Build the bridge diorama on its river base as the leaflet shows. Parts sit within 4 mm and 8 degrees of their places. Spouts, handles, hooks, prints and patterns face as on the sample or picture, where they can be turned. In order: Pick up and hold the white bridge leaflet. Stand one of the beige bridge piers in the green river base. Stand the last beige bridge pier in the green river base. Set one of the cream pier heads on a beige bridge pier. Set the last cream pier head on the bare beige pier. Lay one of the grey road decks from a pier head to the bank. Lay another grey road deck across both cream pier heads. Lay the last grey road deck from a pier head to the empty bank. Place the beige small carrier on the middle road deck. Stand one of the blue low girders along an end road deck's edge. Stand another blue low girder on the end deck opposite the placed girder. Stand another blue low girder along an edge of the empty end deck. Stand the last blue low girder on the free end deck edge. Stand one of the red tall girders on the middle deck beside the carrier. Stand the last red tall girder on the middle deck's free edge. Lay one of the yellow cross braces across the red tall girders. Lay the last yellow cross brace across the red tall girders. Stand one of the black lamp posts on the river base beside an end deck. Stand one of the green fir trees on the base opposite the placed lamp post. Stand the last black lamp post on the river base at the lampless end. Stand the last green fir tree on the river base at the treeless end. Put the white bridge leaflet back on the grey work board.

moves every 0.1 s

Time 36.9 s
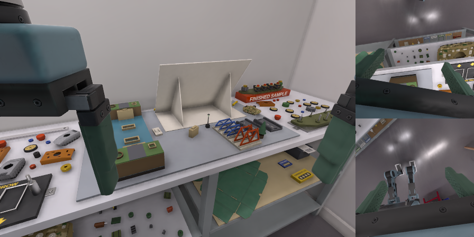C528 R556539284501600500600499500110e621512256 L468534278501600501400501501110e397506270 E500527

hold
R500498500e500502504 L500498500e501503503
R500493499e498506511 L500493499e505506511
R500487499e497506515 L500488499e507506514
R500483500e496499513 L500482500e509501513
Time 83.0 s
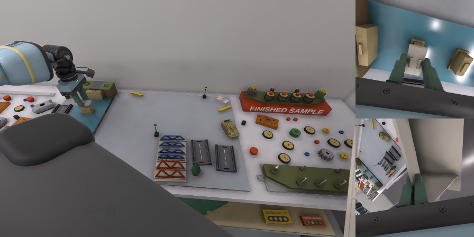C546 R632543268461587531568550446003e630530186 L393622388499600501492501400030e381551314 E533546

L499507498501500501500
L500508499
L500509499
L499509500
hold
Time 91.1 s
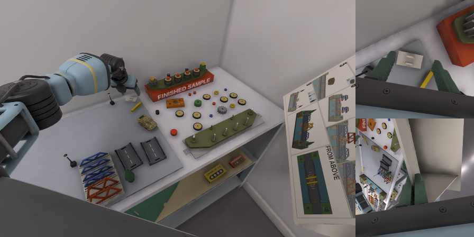C546 R614543307453587517581550470003e637530229 L439628414505591540599500486070e417563319 E515546

L495511500
L496516500500500499500
L497518500
L498516499
L500510500
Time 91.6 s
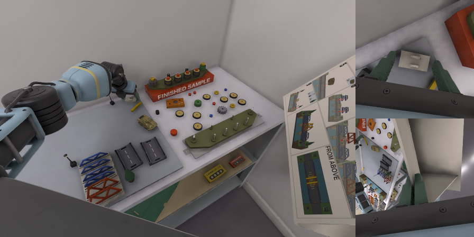C546 R614543307453587517581550470003e637530229 L437636414506591540599499486070e419567318 E515546

L500505500
hold
hold
L500500500500500500494
hold
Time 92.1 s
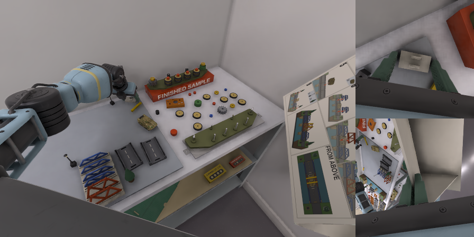C546 R614543307453587517581550470003e637530229 L437637414506591540599500486064e420568319 E515546

L500500500500500500494
hold
L500500500500500500494
hold
L500500500500500500494
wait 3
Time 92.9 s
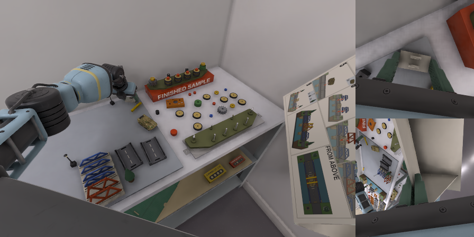C546 R614543307453587517581550470003e637530229 L437637414506591540599500486055e420568319 E515546

L500495500
L499489499
L495487494500499500500
L491489487500498500500
L484491477500497500500
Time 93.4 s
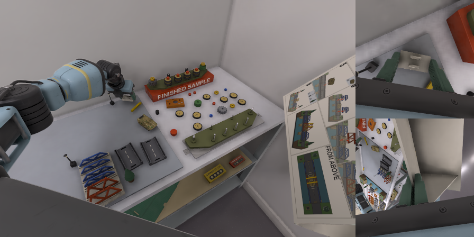C546 R614543307453587517581550470003e637530229 L435632410505591541599500488055e412565317 E515546

L478493468500497500500
L474497462499496499500e449488477
L473498460499495499500
L472499459499495500500
L472498460499496500500
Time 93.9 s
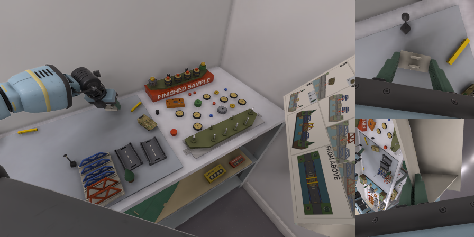C546 R614543307453587517581550470003e637530229 L420630389501591541600500496055e385559304 E515546

L473499462499496500500
L476499465499496499500
L482500474499497499500
L489500484500498500500
L495500493
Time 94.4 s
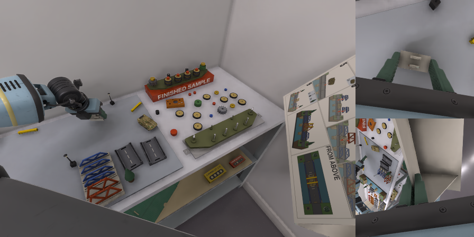C546 R614543307453587517581550470003e637530229 L411629375500591541600500502055e372556291 E515546

hold
hold
hold
B500500501
B498503508
B493508523
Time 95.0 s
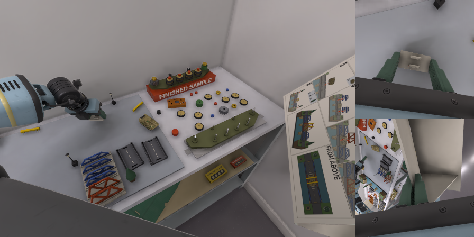C546 R614543307453586517581550470003e637530227 L410629374499591541600500502055e372556291 E515546

B488514540
B484519554
B482522562
B481523564
B482522561
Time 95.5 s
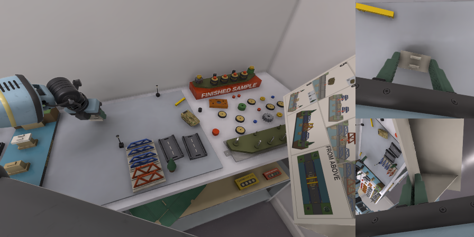C546 R614543307453587517581550470003e639530226 L410629374500591541600499502055e375556294 E515546

B484519554
B488514542
B493508525
hold
hold
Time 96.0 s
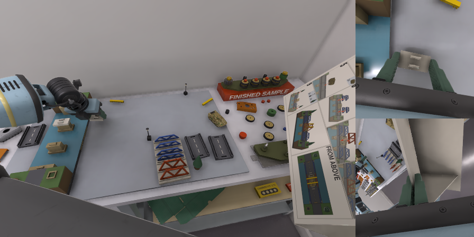C546 R614543307453587517581550470003e637530229 L411629375500591541600499501055e371556290 E515546

hold
hold
hold
hold
hold
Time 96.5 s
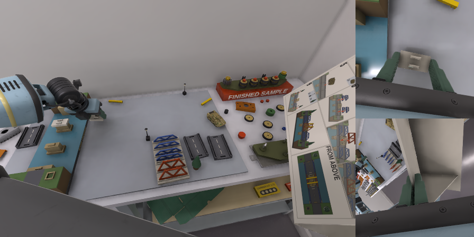C546 R614543307453587517581550470003e637530229 L410629375500591541600500502055e372556291 E515546

hold
hold
hold
L496498494500499500500
L491496487
L484493477500498500500
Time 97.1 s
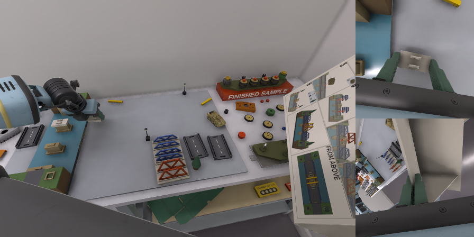C546 R614543307453587517581550470003e637530229 L408628372499591541600500503055e369556288 E515546

L478490468500496500500
L473488462499495500500
L472488460499495500500
L472488459500495500500
L472489460500496500500
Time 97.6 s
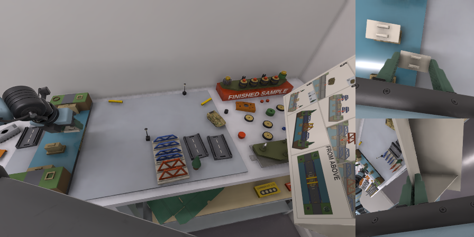C546 R614543307453587517581550470003e637530229 L394622351495591541599500511055e358549267 E515546

L473491462499496500500
L476495465499496500500
L483501475500497500500e495495472
L490505486500498500500
L496504495
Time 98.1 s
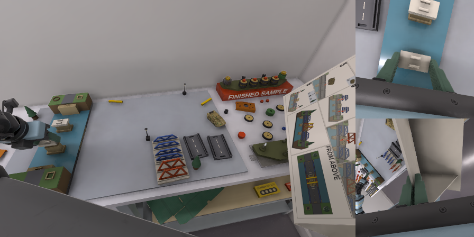C546 R614543307453587517581550470003e637530229 L384620336493591541598500517055e354545250 E515546

hold
hold
hold
L499502502501500500500
L498505503502500500500
L499507502
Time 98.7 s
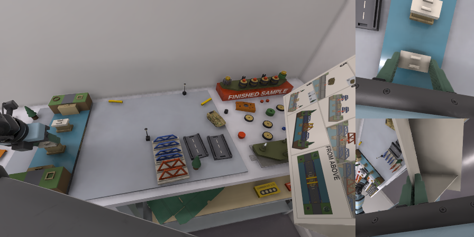C546 R614543307453587517581550470003e637530229 L383621336493591541598500518055e354545250 E515546

L500508501
L500509500
L500511499500500500500
L499512500
hold
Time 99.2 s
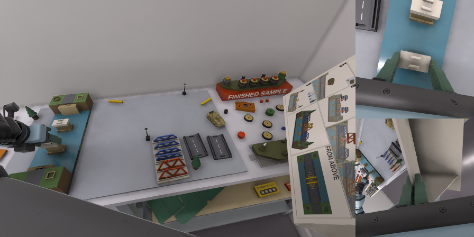C546 R614543307453587517581550470003e637530229 L383623337493590544598499517055e354545251 E515546

hold
hold
L499513500
L499515500
L499517500
L499519500
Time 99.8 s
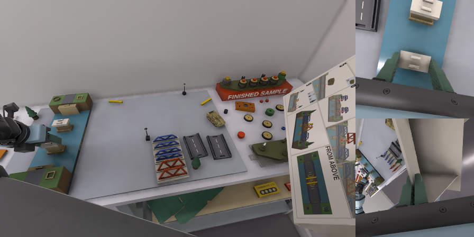C546 R614543307453587517581550470003e636530230 L382623337493589545598499517055e353545251 E515546

hold
hold
L499514499
L500509499498500500500
L500504500499500500500
L500500500500500500500
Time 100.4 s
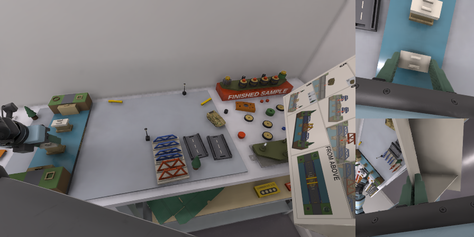C546 R614543307453587517581550470003e637530229 L383622336494589544598498517055e354544249 E515546

L500499500
hold
L500500500
L500502500499501500500
L500504500497501501500
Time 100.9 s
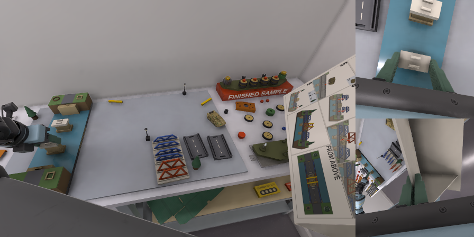C546 R614543307453587517581550470003e637530229 L383622336494590544599499517055e354544249 E515546

L500505500497500501500
L499507500
L499510500
hold
hold
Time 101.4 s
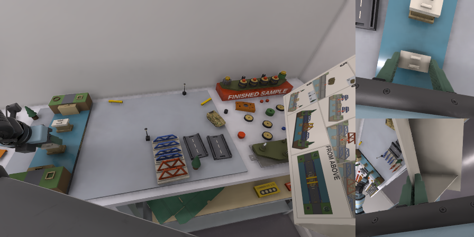C546 R614543307453587517581550470003e637530229 L383624337493590542599500517055e354545252 E515546

L498507501
hold
hold
L498509501
L498510501
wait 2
L498511501
